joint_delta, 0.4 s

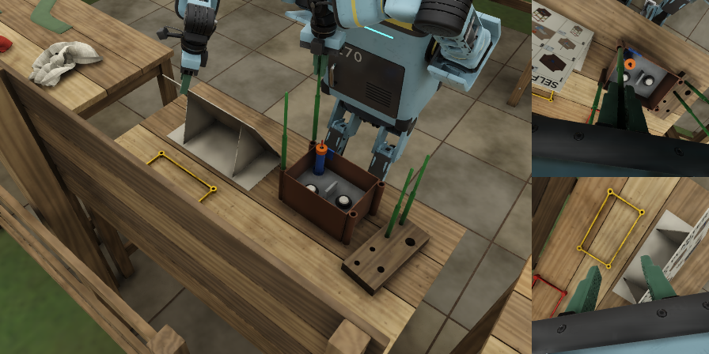R joints 124 56 -104 105 -96 92 -87, 495 -350 394, 21 -23 -95, -71 -70 1, 53. L joints 145 2 -100 113 128 -71 -67, 248 -53 437, 0 2 -100, -23 97 2, 8. Torso joints 494. Base. Camera 1146 498 1195, -50 -42 -76, -64 77 0

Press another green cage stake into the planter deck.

R500500500500500500500500 L493495492514483520515492 B500500500
